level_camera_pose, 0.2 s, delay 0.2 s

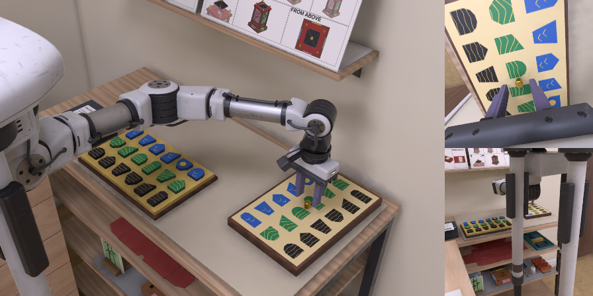R 210 846 922, 0 100 0, -69 0 73, 40. Base. Camera 1722, 0 61 79, 100 -1 0
R552712480500600500431500573040 B500500500

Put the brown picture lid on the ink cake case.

R553713481500600500431500573040
